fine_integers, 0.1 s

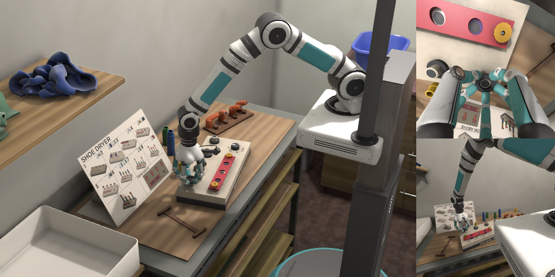R 501 364 100, -1 0 -100, 51 86 -1, 34, tips 0 -27 146, 24 -8 146, 15 20 147, -14 19 147, -24 -8 146. Base. Camera -364 1903 1370, 39 -75 -53, -89 -46 0
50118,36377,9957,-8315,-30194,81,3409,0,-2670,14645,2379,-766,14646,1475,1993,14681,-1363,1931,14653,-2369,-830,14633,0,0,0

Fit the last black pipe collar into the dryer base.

50073,36345,8463,-8315,-30195,83,1938,0,-1618,14166,1054,-262,14022,581,679,13965,-497,733,13918,-1074,-256,14025,2,-3,0
